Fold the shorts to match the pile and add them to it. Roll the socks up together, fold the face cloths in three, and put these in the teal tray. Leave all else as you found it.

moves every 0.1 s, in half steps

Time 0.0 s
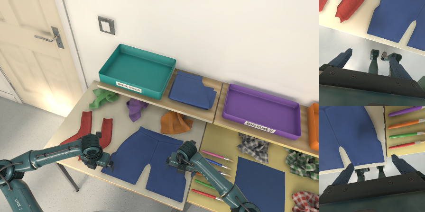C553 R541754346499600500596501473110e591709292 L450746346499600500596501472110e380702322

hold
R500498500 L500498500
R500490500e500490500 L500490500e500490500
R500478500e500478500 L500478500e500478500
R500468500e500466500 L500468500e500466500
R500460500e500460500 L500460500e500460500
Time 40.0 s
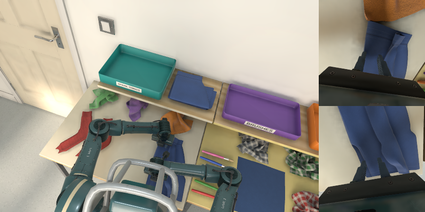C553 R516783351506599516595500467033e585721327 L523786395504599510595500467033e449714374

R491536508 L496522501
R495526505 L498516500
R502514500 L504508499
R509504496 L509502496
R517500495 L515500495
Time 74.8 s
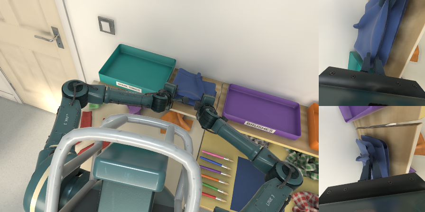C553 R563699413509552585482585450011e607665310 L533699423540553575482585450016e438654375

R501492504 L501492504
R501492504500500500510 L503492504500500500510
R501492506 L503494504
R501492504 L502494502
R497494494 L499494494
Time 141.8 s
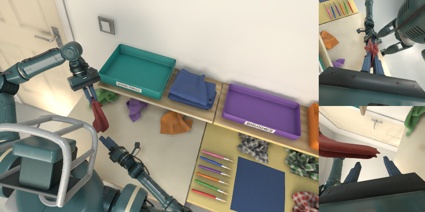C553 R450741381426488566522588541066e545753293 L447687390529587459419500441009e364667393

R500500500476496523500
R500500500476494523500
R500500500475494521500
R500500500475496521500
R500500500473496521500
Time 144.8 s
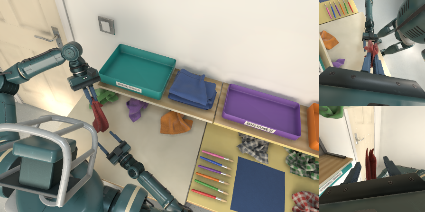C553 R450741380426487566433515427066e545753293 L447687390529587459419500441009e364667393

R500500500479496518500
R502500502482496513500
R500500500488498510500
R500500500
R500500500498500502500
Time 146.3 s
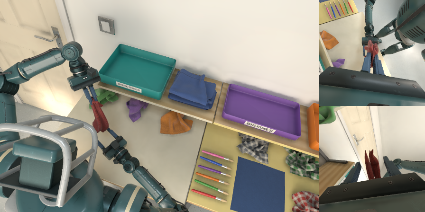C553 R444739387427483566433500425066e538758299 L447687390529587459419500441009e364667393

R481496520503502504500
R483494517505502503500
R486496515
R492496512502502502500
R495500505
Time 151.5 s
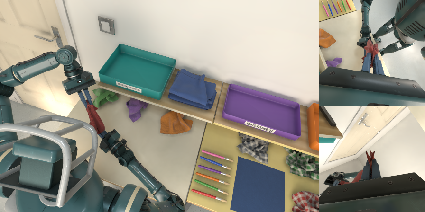C553 R438736393426479563455586476004e533759308 L441690389529587459419500441009e358669392

R500500500525506479500 L498504500
R500500500525508479500 L498504500
R500500498525508479500 L496502501
R500500500525506479500 L496502501
R500500500525506479500
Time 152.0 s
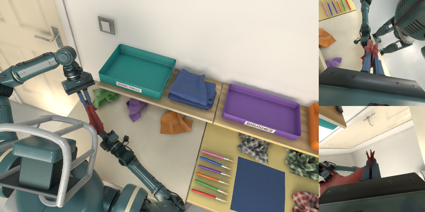C553 R438736393425479563473596500004e533758309 L440691389529587459419500441009e357670392

R500500500525508479500 L498502502
R500498500525508479500 L496502501
R500500500527506479500 L496502501
R500500500527506479500 L498502500
R500500500525508479500 L498502502
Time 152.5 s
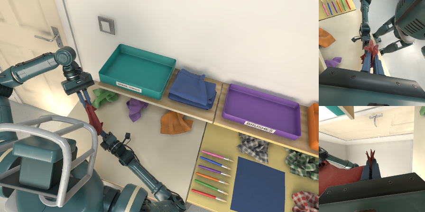C553 R438736393425479563492597524004e534758309 L440691389529587459419500441009e356670392

R500500500525508479500 L496502501
R500500500525508479500 L496502501
R500500500525506479500 L498504500
R500500498525506479500 L498504500
R500500500524508477500
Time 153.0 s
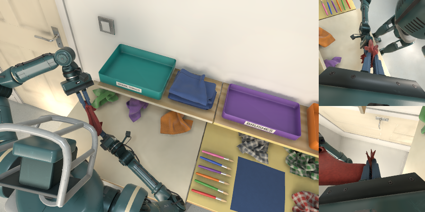C553 R438736393425479563513589545004e533758309 L439692389529587459419500441009e356671392

R500500500525508479500 L498502500
R500500500525508479500 L496502501
R500502500525506479500
R498500500525506479500 L498502500
R500500500525508479500 L498502500
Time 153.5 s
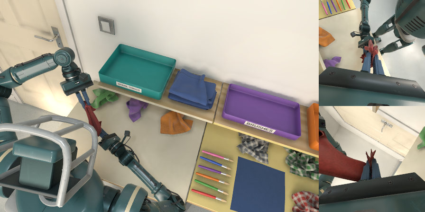C553 R438736393425479563532572562004e533758309 L438693389529587459419500441009e355672392

R500500500525508479500 L496502503
R500500500525506479500 L496502501
R500500500525506479500 L498502500
R500500500525508479500 L498502500
R500500500527508479500 L496502501
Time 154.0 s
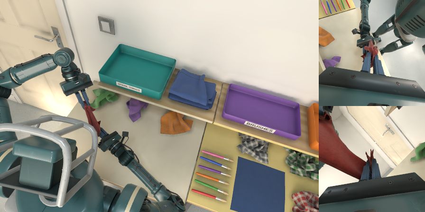C553 R438735393426479563548549573004e533759309 L438693390529587459419500441009e354672392

R500500500527508479500 L496502501
R500502500524508477500 L498502502
R500502498525506479500 L498502502
R500500500525506479500 L496502501
R500500500525508479500
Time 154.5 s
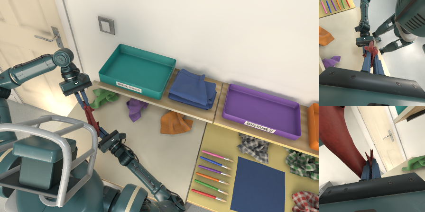C553 R438735393425479563560520577004e533759309 L437694390529587459419500441009e354673391

R500500500523506480500 L498500500
R500502500519506482500 L498502500
R500502500516504487500
R500500500512504490500
R500500500507502495500
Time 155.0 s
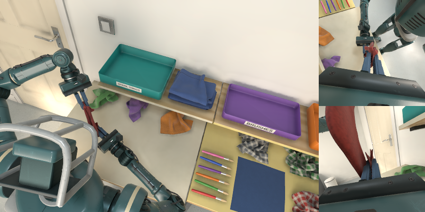C553 R438735393425479563565501576004e533759309 L436695390529587459419500441009e353673391

hold
hold
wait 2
R500500500505502495500 L500500502
R500500500510502490500 L498502500
R500500500516504487500 L498504500
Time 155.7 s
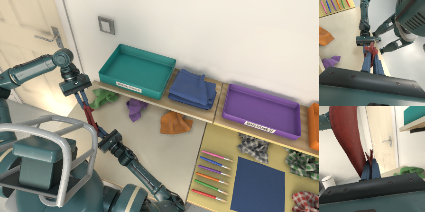C553 R438735393425479563565496576004e533758309 L436695390529587459419500441009e353673391

R500502500520504484500 L500504500502500500500e497494496
R500502500521504482500 L500504500502498502500
R500500500523506480500 L500504498
R500500498524506477500 L500504500
R500502498526506477500 L500504500502500500500
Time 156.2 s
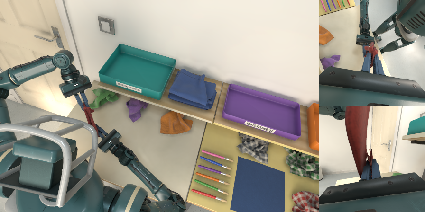C553 R438735393425480563566470569004e534758310 L436696390529587461420500441009e353672391

R500502500526506477500 L500504500502500502500
R500502500525506479500 L498506498
R500500500525504479500 L498506498500498502500
R500500500525504479500 L500504500
R500500500525506479500 L500504500
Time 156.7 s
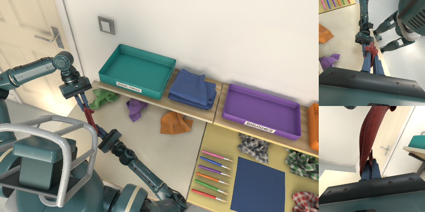C553 R438735393424481561560443556004e535757311 L436698390528588462420499440009e352673391

R500502500525506479500 L500506500502500502500
R500502498524506477500 L500506498
R500502500526506477500 L500504498502498502500
R500500500527504479500 L500504500
R500500500525504479500 L498504500
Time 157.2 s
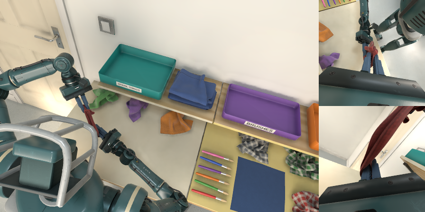C553 R438736393423482561549421538004e536756311 L436699389527589464421499439009e352673391

R500500500525504479500 L500504500502500500500
R500500498527504479500 L500504500
R500502498527506479500 L500504498502498502500
R500502500525506479500 L500506498
R500502500525504479500 L500506500
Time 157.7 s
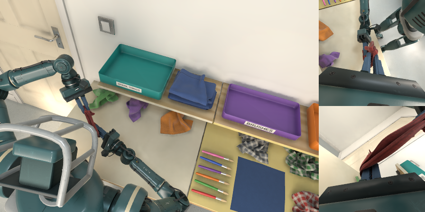C553 R438736393422483561533407516004e537755312 L436701389527590465421500438009e351673391

R500500500525504479500 L500506500500500502500
R500500500527504481500 L500504500502500502500
R500500500527504481500 L500504498
R500502500525504479500 L500504498502498502500
R500500500525506479500 L500504500
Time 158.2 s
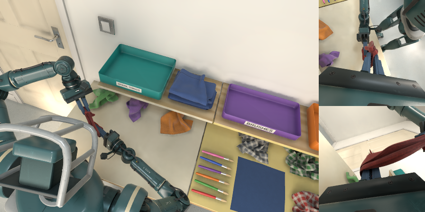C553 R438736393421483559515401492004e538754313 L436702389526591467422500437009e351673391

R500500500527506479500 L500504500
R500502498527504479500 L500506498
R500502500525504479500 L500506498502498502500
R500502500525504479500 L500504500
R500500500527504481500 L500504500
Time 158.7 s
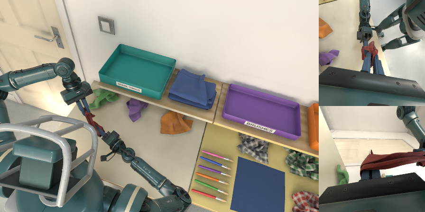C553 R438736393421485559495405469004e539752314 L436704389526591469423500437009e351674390

R500500500527504481500 L500506500
R500502500527504479500 L500506498500500502500
R500502500527504479500 L500504498502498502500
R500500500527504479500 L500504498
R500500500527504481500 L500504500
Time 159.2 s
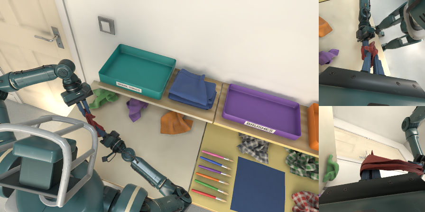C553 R438736393420485558477418448004e539752315 L436705388525592470423500436009e351674390

R500500500527504481500 L500506500500500502500
R500502498525504481500 L500506500502498502500
R500500498527504479500 L500504500502498502500
R500500500527504479500 L500504498
R500502500527504479500 L500504498500500502500
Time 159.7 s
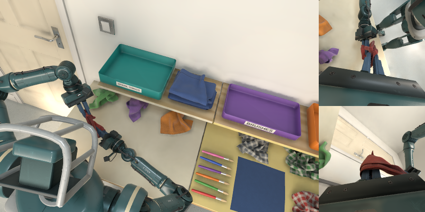C553 R437736393420486558461438431004e540751315 L436707388525593471424500435009e351674391

R500502500527504481500 L500506500
R498500500527502481500e493510493 L502504500502500502500
R500502500527502481500e490512492 L502504498502498502500
R500502500527504479500e495506495 L500504498
R500502500527504479500 L500504500
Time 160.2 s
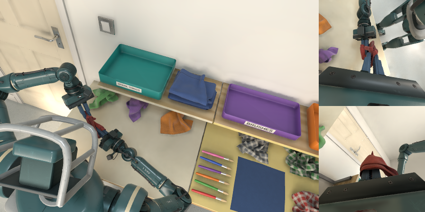C553 R438736393419486557450465421004e539752314 L436708388523593472425500434009e351674391

R498500498527504481500e493508493 L500504500502500502500
R500502500527504481500e485518486 L500504500
R500502500525502481500e483520485 L500504498
R500502500522502484500e483518487 L500504498500498500500
R500502500518502487500
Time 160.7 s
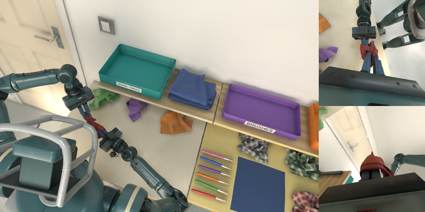C553 R437736393418487556444492417004e536756311 L436710387523594474425500434009e351674391

R500502500512502490500 L500500500
R500502500507500493500
R500502498504500497500
hold
hold
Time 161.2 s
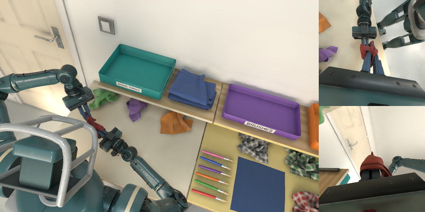C553 R437736393418487556443500418004e536756311 L436710387523594474425500434009e351674391

hold
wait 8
R500502500504500497500e495506495 L500500500
R500502500511502492500e490510492 L500500500502500502500
R500500500516504489500e486514488 L500502500
R500500500520504486500 L502502500
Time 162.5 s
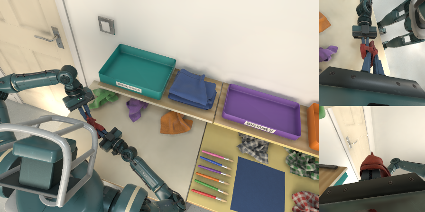C553 R437736393419487557442511419004e534758310 L436711387522594475425500434009e351674391

R500502500523504484500 L502504500500498500500
R502502500527504483500e502498500 L500504500e497494496
R502500500527504483500 L500504500
R500500500527506481500 L500504498
R500502500529506481500e502498502 L502504500
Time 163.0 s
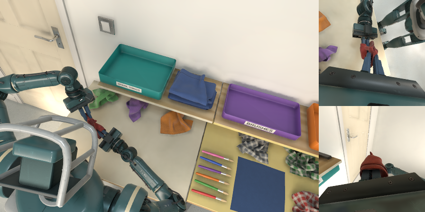C553 R437736393419487557443539428004e534758310 L436712387522594475426500433009e351674390

R500502500529504481500 L500504500
R500502500527504481500e493506495 L500504500500498502500
R500500500527506483500e484514489 L500504500
R500500500527506483500 L502504498
R500502500527506481500 L502506498
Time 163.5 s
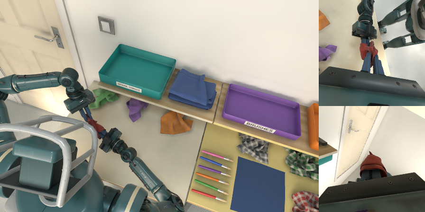C553 R437736393420486558448564444004e532759308 L437714387522594475426499432009e351674391

R500502500527506481500e500500500 L500506500502500500500
R500502500529504481500 L500504500
R500500500527504481500 L500504500500498500500
R502500502527506481500e500498500 L502504500
R500500500527506481500 L500504500
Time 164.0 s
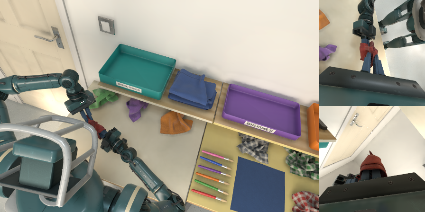C553 R438736393420485558459584465004e533759309 L437715387522595476427500432009e351675391

R500500500527506483500e490508492 L500504500502500502500
R500500500527506483500e484514489 L500506500
R500502500527506481500 L502504498
R500500500529506481500 L500504500500498500500
R500500500527506481500e500500500 L500504500
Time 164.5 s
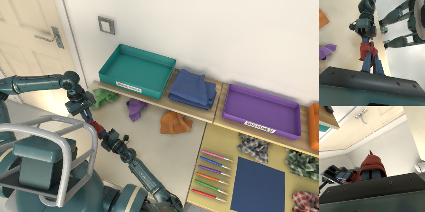C553 R437736393421484559473596489004e531760308 L437717387521595477428500431009e351675391

R500500502527506481500 L500506500
R500500500527506481500 L500504500
R502502500527506481500 L500504500
R500500500527506481500 L502504500500498502500
R500500500527506481500e498500500 L502504500
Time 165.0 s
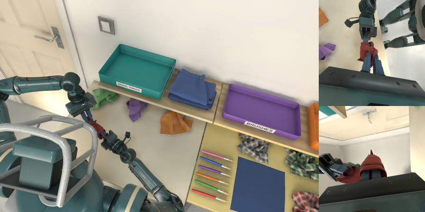C553 R437736393421484559490599514004e532759308 L437718387521595478428499430009e351675391

R500500500527506481500 L500504500
R500500500527506481500e510490508 L500506500
R500500500527506481500e526474522 L500506500502500500500
R502500502527506481500e538462532 L502506500
R500500502527506481500e529468527 L500504498
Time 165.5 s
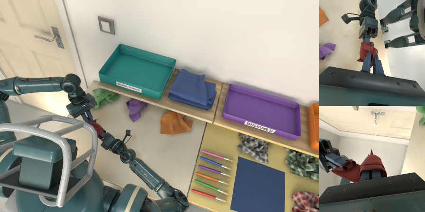C553 R438736393422483560509592538004e537755312 L437720387521595479428500430009e351676391

R500502500527506481500 L500504498500498502500
R500500500527506481500e497502496 L500504500
R502500500527508481500 L500506500
R500502500527508479500 L500506500
R500500500527506479500e497502496 L500506500
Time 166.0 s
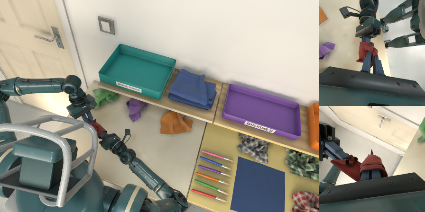C553 R438736393422483560527577557004e536756311 L437721386520596479429500430009e352676391

R500500500527506481500 L500504500
R502502502527508481500 L500504500500498500500
R500502502527508481500 L500506500
R500500500527508479500 L500504500
R500500502527506479500 L500504500
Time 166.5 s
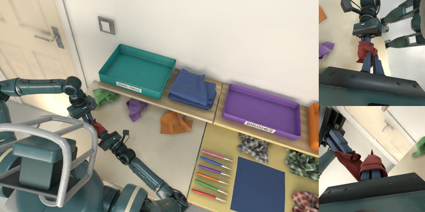C553 R438736393423482561544555571004e536756311 L437723386520596479429499429009e352676392

R500502500525506481500 L502504500502500502500
R500502500525508481500 L502504500502498502500
R500500500523508482500 L500504500
R500500500521506482500
R500502500518504487500 L500502500
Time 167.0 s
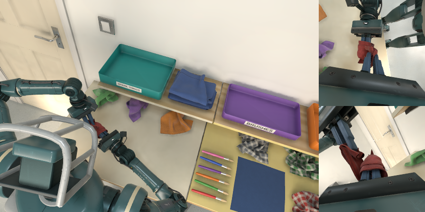C553 R438735393424481562555531578004e535757310 L437724386520596481430500428009e352677392

R500502500514504489500
hold
hold
hold
L502500502500498502500
L503500506502496502500
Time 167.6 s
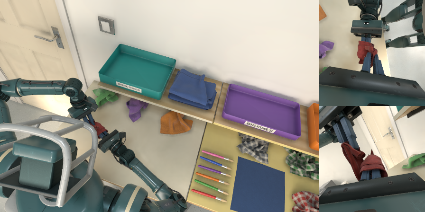C553 R438735393424481562557526578004e535757310 L438725386519596481430499428009e352677392

L506502509503494504500
L508504511505492503500
L508504513505492505500
L508504513503492506500
L509504515503494504500
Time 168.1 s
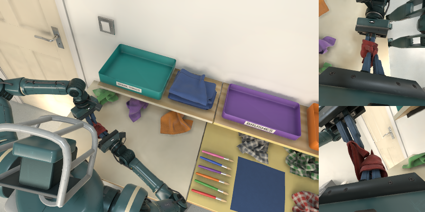C553 R438736393424481562557526578004e535757310 L440726389516598485435499424009e356675393

L510504512502496502500
R500500500502500500500 L510504512
L508502513
L506502511
L505500507
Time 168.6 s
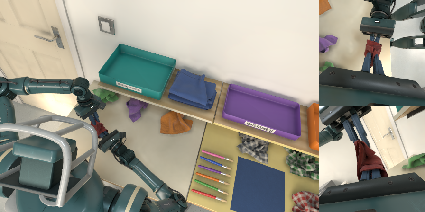C553 R438735393424480562557526578004e535757310 L442727392515598486436499423009e358676394

L505498505
L503498504500500500504
L503498504
L503498504502500498503
L503498504
